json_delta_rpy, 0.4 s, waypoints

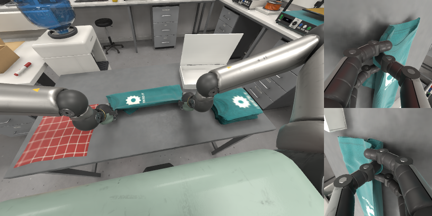R 492 -204 819, 63 -1 -77, -77 -1 -63, 0, tips 0 -4 142, 23 -11 140, 0 11 148, -23 -3 143. L 488 202 821, 63 0 -77, 77 0 63, 0, tips 0 4 144, 23 12 140, 0 -14 149, -23 0 144. Base. Head -10 55. Camera 125 -12 1318, 56 -10 -82, -17 -98 0

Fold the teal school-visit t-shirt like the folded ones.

{"right": {"position": {"x": 21.2, "y": -0.3, "z": 33.5}, "rotation": {"roll": 0.3, "pitch": 1.6, "yaw": -0.4}, "thumb": {"thumb_x": 0.0, "thumb_y": 17.1, "thumb_z": -10.6}, "index": {"index_x": 0.0, "index_y": -0.7, "index_z": -0.8}, "middle": {"middle_x": 0.0, "middle_y": -19.0, "middle_z": -8.1}, "ring": {"ring_x": 0.0, "ring_y": -5.5, "ring_z": -3.0}}, "left": {"position": {"x": 23.2, "y": 0.1, "z": 35.0}, "rotation": {"roll": -0.3, "pitch": 1.3, "yaw": 0.0}, "thumb": {"thumb_x": 0.0, "thumb_y": -22.0, "thumb_z": -14.0}, "index": {"index_x": 0.0, "index_y": 0.2, "index_z": -0.1}, "middle": {"middle_x": 0.0, "middle_y": 20.7, "middle_z": -8.4}, "ring": {"ring_x": 0.0, "ring_y": 8.5, "ring_z": -3.9}}, "base": {"forward": 0.0, "left": 0.1, "turn_left": 0.0}}
